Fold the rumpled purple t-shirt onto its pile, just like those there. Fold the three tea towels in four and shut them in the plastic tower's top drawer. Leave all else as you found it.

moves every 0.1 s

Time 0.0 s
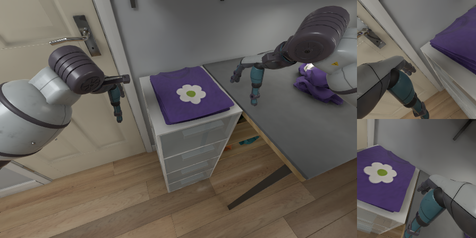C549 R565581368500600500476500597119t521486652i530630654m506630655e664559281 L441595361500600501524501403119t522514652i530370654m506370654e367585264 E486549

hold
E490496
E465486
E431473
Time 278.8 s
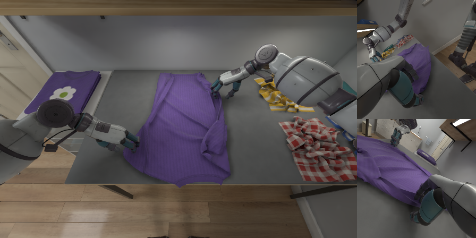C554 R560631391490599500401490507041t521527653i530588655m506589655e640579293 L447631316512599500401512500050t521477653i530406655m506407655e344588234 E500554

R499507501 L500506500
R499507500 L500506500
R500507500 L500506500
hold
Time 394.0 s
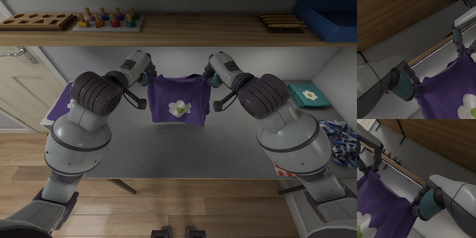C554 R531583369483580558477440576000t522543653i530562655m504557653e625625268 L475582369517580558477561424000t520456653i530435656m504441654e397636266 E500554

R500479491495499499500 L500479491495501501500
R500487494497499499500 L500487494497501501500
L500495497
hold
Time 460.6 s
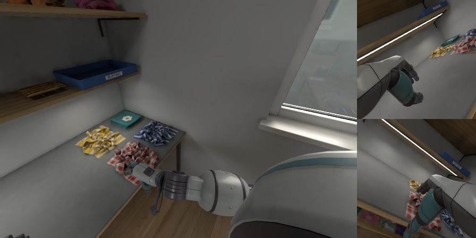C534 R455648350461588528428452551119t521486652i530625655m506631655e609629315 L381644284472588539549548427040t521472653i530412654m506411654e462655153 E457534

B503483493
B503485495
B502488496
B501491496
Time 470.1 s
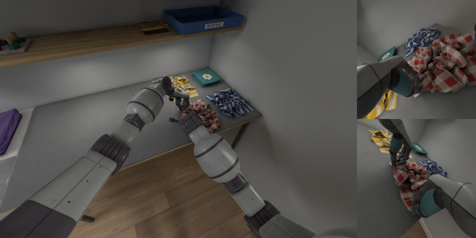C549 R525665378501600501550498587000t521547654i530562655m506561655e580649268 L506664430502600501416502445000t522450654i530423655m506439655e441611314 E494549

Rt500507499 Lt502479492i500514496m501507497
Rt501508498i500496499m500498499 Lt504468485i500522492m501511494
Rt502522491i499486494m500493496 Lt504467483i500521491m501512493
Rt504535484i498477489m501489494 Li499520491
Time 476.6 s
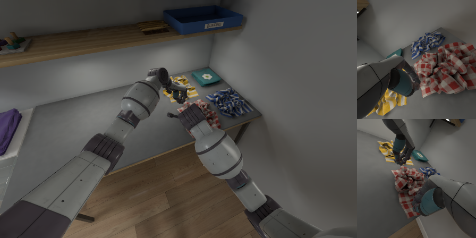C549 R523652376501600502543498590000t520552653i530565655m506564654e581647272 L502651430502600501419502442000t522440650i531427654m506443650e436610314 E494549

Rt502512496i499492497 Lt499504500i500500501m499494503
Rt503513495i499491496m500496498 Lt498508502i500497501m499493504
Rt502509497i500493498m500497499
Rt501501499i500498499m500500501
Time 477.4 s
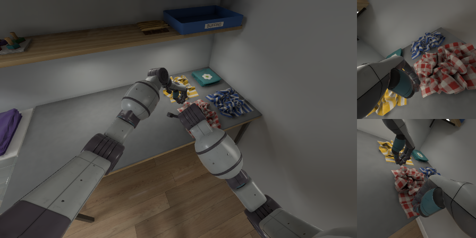C549 R523652376501600502543498590000t520551652i530566654m506564654e581647272 L503651430502600501419502442000t521442650i530429653m505438653e436610314 E494549

R504504503500503500500t501484501i501515502m500514501 L504504501t499515502i500491501m500490500
R505506503500504500500t501475501i501519501m500517500 L505505502500501500500t499531503i500481502m500477502
R505506503500504500500i500520500m500519500 L505505502t499532503i500481502m500482501
R504505503500505500500i499512499m500513500 L504505501500501500500t499520501i500489501m500484501
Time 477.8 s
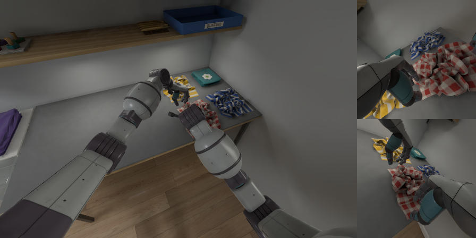C549 R525654377501600502549498587037t521528653i531587655m506584654e580648272 L505653430502600501418502442037t520471652i530411655m505417654e438610314 E494549

R504504504500505500500m500508500 L504505501500502500500t500507500i500497500
R505504504500504500500e500499503 L505505502m501495500
R505505503500504500500i500499500 L505505502500501500500
R505506503500505500500 L505505501t501499501
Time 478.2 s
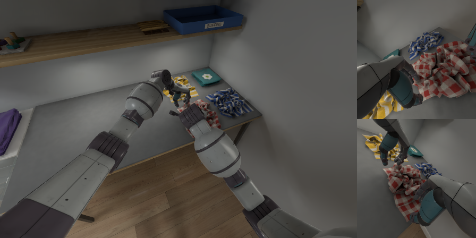C549 R527656378501600502555498584043t521526653i530590655m506589654e579647272 L507655431502600501417502444044t520475652i530410655m506411654e440609315 E494549

R504505503500505500500t501501500 L505504502500501500500
R504504503500504500500 L505505502500501500500i500501500
R505505503500504499500 L504505501500501500500t501499500
R504507502 L503507500
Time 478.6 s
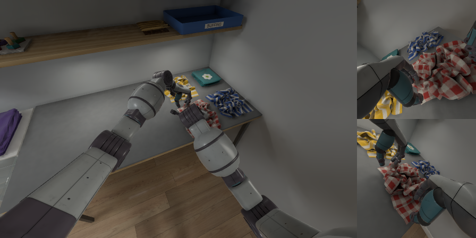C549 R529658380502600502560498580042t522527653i530589655m506589654e577648272 L508657432502600501416502445043t521474653i530411655m506411654e442608316 E494549

R501507501500501500500 L502507500
R500507500 L501507500
R500507500 L500507500
R500508500 L500508500
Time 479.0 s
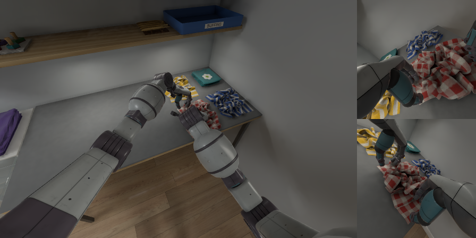C549 R529661380501600502560498580042t522527653i530589655m506589654e577648271 L509660432502600501416502445042t522473653i530411655m506411654e443609316 E494549

R500508500 L500508500
R500508500 L500508500
R500508500 L500507500
R500508500 L500507500
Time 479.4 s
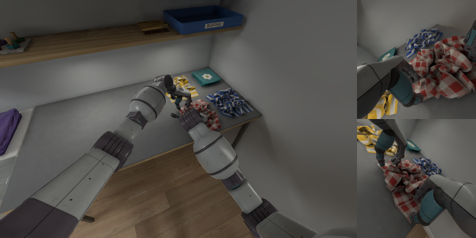C549 R529664380501600502560498580042t522527653i530589655m506589654e577649270 L509663432502600501416502445042t522473653i530411655m506411654e444609315 E494549

R500507500 L500507500
R500505500 L499505500
L499503500
hold
Rt500499500
Rt500500501i500497499m500499500 Lt500499500i500502499
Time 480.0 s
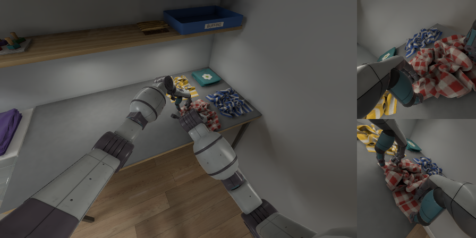C549 R529665380501600502560498580041t521527653i530589655m506589654e577649269 L509664432502600501416502445042t522473653i530411655m506411654e444609315 E494549

Rt500504500i500494499m500495500 Lt500496500i500506500m500504500
Ri500495500 L499503500500500500500i500505500
R500503500501500499500t500505500i500496500m500495500 Lt500496500i500504500m500504500
Ri500496500m500495500 L499503500500500499500t500496500i500505500m500504500
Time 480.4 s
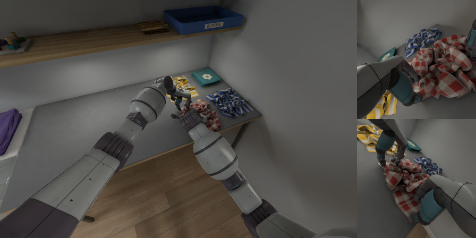C549 R529665380501600502560498580034t521529653i530583654m506584654e577649269 L509664432502600502416503445035t522470653i530416655m506413654e444610315 E494549

R501504501501500498500t500505500i500496500m500495500 Li500505500m500504500
Rt500506500i500496500m500495500 L499504501500500499500t500496500i500505500m500504500
R501504501501500499500t500501500i500496500m500495500 Lt500495500i500505500m500504500
R502505501i500496500m500495500 Li500505500m500504500
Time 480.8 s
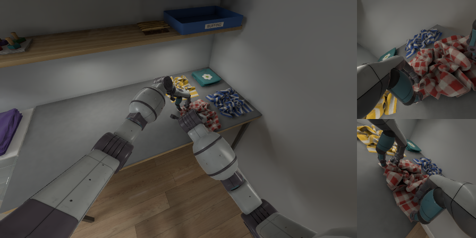C548 R529665380502600502560497580027t521530654i530578654m506578654e577649269 L509664432503600502416504446028t522469654i530422655m506418654e444610315 E494549

Ri500496500m500495500 Lt500494500i500505500m500505500
Ri500496500m500495500 Lt500493500i500505500m500505500
Ri500495500m500495500 Lt500493499i500505500m500505500
Ri500495500m500495500 Lt500492499i500506500m500505500
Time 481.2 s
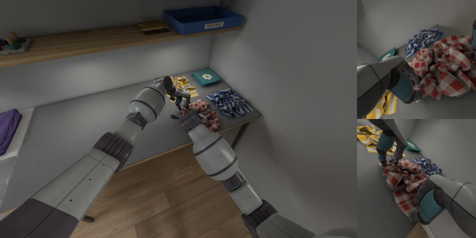C548 R529665380502600503560497580022t521530654i530573655m506572655e577649269 L509664432503600502416503446019t522465654i530429655m506423654e444610315 E494549

Ri500495500m500495500 Lt500492499i500506500m500505500
Ri500495500m500495500 L500505501i500506500m500505500
R501506501i500495500m500495500 Lt500495500i500507499m500505500
Ri500495500m500495500 Lt500496500i500506499m501500500
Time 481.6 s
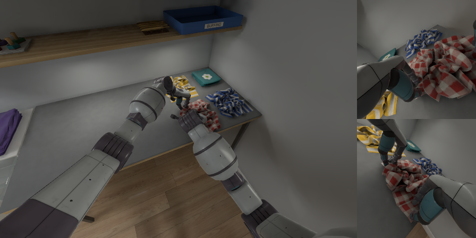C549 R529665380501600503560497580017t521529654i530567655m506565655e577649269 L509664432504600502416504446007t522458653i530435655m506427655e444610315 E494549

Ri500494500m500495500 Lt500495500m500499500
Rt500510499i500496499m500498499 Lt500494498i499505498m500502499
Rt502525494i499488494m501494496 Lt502480493i498515494m500508497
Rt504538488i499481490m501490494 Lt503467486i498524489m501513495
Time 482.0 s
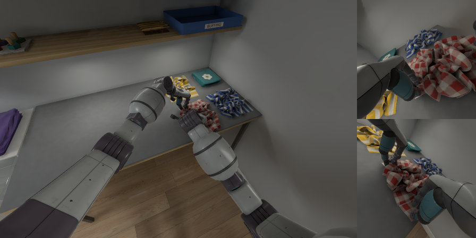C548 R529665380501600502560497580003t521536653i530558653m506560653e577649269 L509664432504600502416504446004t521456653i530435655m506429654e444610315 E494549

Rt505538485i499480490m501489494 Lt505462482i498528486m501514494
Rt504530487 Lm500510496
Rt505529488i500480491m500495498 Lt505463483
Rt505530487i499479490
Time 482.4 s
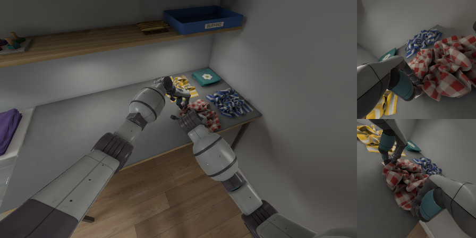C549 R529666380502600503560496580000t521545651i529557653m507553650e578649269 L509664432504600502416504446000t522455653i531436655m506435652e444610315 E494549

Rt505531487i499479489 Lt504462483i497528486m501508496
Rt505532487
Rt505532486
Rt505532486
Rt505532486 Li498529486
R501501501 L499503501
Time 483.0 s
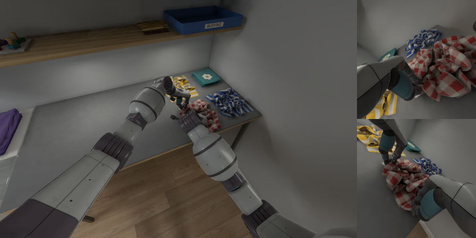C549 R529666380502600503560496580000t521546651i530557653m506553650e577649269 L509664432504600502416504446000t522454653i530436655m506435652e444610315 E494549

R500497500e503498503 L498499500
R499493500 L497494500m501508496
R499490499 L497491500
R497489498500499500500 L497489499
